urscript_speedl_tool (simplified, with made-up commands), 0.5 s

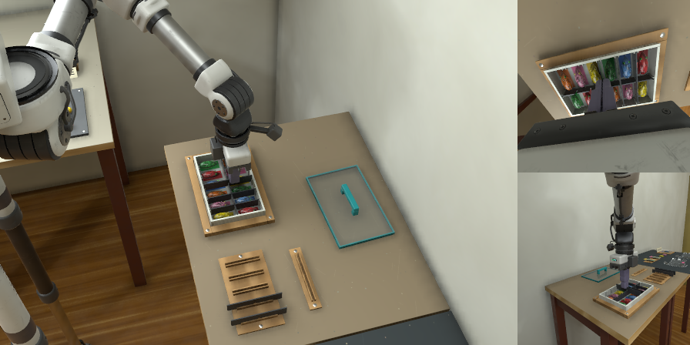R -48 1028 873, -1 100 0, 26 0 -97, 1. Base. Camera 1071, 0 76 65, 100 0 0

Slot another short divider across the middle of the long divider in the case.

speedl(in_tool([0.001, 0.000, 0.025, 0.00, 0.01, 0.00]), a=5)
rq_move(255)
set_base([0.000, 0.000, 0.000])
